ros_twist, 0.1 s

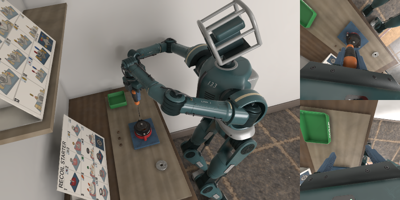R 403 -398 161, 1 0 -100, -94 -33 0, 92. L 455 -121 282, -1 -3 -100, -53 85 -2, 29. Base. Camera 523 754 1030, -12 -74 -67, -97 24 -10

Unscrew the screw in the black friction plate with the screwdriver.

right_twist: {linear: {x: 0.000, y: 0.000, z: 0.000}, angular: {x: 0.00, y: 0.00, z: 0.00}}
right_gripper: {position: 0.092}
left_twist: {linear: {x: 0.005, y: 0.066, z: 0.001}, angular: {x: 0.07, y: 0.04, z: -1.98}}
left_gripper: {position: 0.001}
cmd_vel: {linear: {x: 0.000, y: 0.000}, angular: {z: 0.00}}
